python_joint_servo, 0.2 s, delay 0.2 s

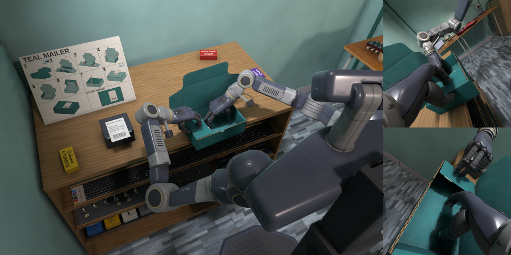R joints 13 66 -65 65 82 -73 -44, 530 45 847, 0 0 -100, 6 100 0, 69, tips 15 5 124, 24 88 125, 6 90 125, -9 41 65, -21 39 58. L joints 50 58 -55 75 103 -92 -69, 498 183 906, 3 -36 -93, -5 93 -36, 30, tips 15 -24 125, 24 -68 125, 6 -69 125, -10 -40 66, -21 -39 60. Torso joints 500. Base. Camera -250 533 1839, 60 -28 -75, -41 -91 1
right.servo_j([0.221, 1.144, -1.129, 1.142, 1.434, -1.271, -0.773])
right.gripper.move(0.069)
right.move_thumb(0.015, 0.005, 0.124)
right.move_index(0.024, 0.088, 0.125)
right.move_middle(0.006, 0.090, 0.125)
right.move_ring(-0.009, 0.041, 0.065)
right.move_little(-0.021, 0.039, 0.058)
left.servo_j([0.871, 1.004, -0.957, 1.301, 1.805, -1.606, -1.208])
left.gripper.move(0.030)
left.move_thumb(0.015, -0.024, 0.125)
left.move_index(0.024, -0.068, 0.125)
left.move_middle(0.006, -0.069, 0.125)
left.move_ring(-0.010, -0.040, 0.066)
left.move_little(-0.021, -0.039, 0.060)
torso.move(0.500)
base.move(0.000, 0.000, 0.000)

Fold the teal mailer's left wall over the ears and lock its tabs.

right.servo_j([0.214, 1.137, -1.143, 1.124, 1.423, -1.272, -0.779])
right.move_thumb(0.015, 0.006, 0.124)
right.move_index(0.024, 0.089, 0.125)
right.move_middle(0.006, 0.089, 0.126)
right.move_ring(-0.010, 0.041, 0.065)
left.servo_j([0.837, 1.056, -1.039, 1.354, 1.652, -1.587, -1.118])
left.gripper.move(0.028)
left.move_thumb(0.015, -0.025, 0.125)
left.move_index(0.024, -0.069, 0.126)
left.move_middle(0.006, -0.066, 0.125)
torso.move(0.499)
